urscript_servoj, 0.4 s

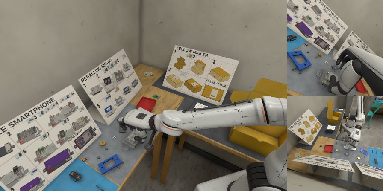R joints -55 -6 125 -65 22 61, 431 441 72, 25 12 -96, 76 60 27, 30, tips 23 31 157, 23 103 158, 9 62 105, -14 57 94, -30 55 85. Torso joints 361. Camera -94 544 752, 74 -23 -63, -28 -96 2
servoj([-0.9599, -0.0973, 2.1774, -1.1277, 0.3767, 1.0616])
rq_move(198)
set_thumb([0.023, 0.031, 0.157])
set_index([0.023, 0.103, 0.158])
set_middle([0.009, 0.062, 0.105])
set_ring([-0.014, 0.057, 0.094])
set_little([-0.030, 0.055, 0.085])
set_torso([0.361])

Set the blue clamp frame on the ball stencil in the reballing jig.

servoj([-1.1343, -0.0666, 2.2154, -1.6949, 0.6371, 1.5896])
rq_move(199)
set_thumb([0.023, 0.031, 0.156])
set_little([-0.030, 0.056, 0.084])
